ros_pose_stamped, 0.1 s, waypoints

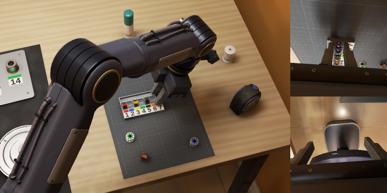R 377 19 215, 0 0 -100, 0 -100 0, 110. L 459 474 27, -32 3 -95, -9 -100 0, 20. Camera 207 -69 1042, 19 47 -86, 94 -35 2
right_pose: {position: {x: 0.3767, y: 0.0192, z: 0.2147}, orientation: {x: 1.000, y: 0.000, z: -0.001, w: 0.001}}
right_gripper: {position: 0.1100}
left_pose: {position: {x: 0.4586, y: 0.4742, z: 0.0274}, orientation: {x: -0.985, y: 0.046, z: 0.165, w: 0.008}}
left_gripper: {position: 0.0199}

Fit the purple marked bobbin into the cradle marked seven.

right_pose: {position: {x: 0.3765, y: 0.0187, z: 0.2143}, orientation: {x: 1.000, y: 0.000, z: -0.001, w: 0.000}}
left_pose: {position: {x: 0.4587, y: 0.4741, z: 0.0280}, orientation: {x: -0.985, y: 0.047, z: 0.165, w: 0.006}}
left_gripper: {position: 0.0329}
